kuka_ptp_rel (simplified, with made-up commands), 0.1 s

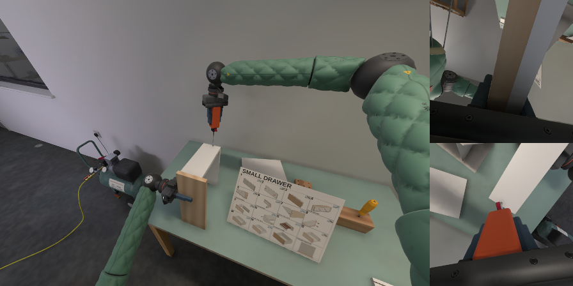R joints 104 26 -102 92 -71 84 -142, 792 -1 433, -12 5 -99, -43 90 10, 42. L joints 2 16 -6 112 110 -98 -62, 525 100 204, -35 -94 0, 93 -35 -12, 33. Torso joints 831. Base. Camera 146 0 802, 78 0 -62, 0 -100 0

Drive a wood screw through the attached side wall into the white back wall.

R: PTP_REL {A1 -0.05, A2 0.03, A3 -0.01, A4 0.10, A5 -0.06, A6 -0.05, A7 0.07}
R: GRIP(31.9)
L: GRIP(0.0)
